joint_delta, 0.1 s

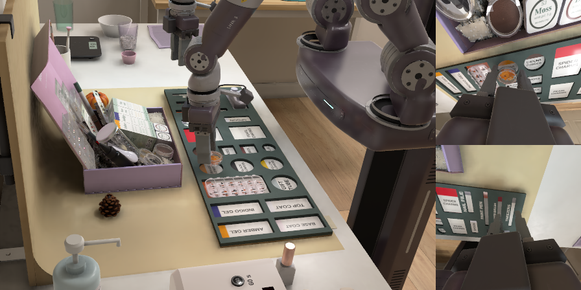R joints 13 20 19 106 -1 36 -29, 417 -271 129, -1 -1 -100, 30 -96 0, 30. L joints -20 35 21 94 -2 36 -4, 419 63 50, -11 6 -99, -43 -90 -1, 44. Torso joints 632. Base. Camera 694 1006 674, -26 -81 -52, -96 25 9

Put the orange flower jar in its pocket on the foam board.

L502506505499503487496498 B500500500
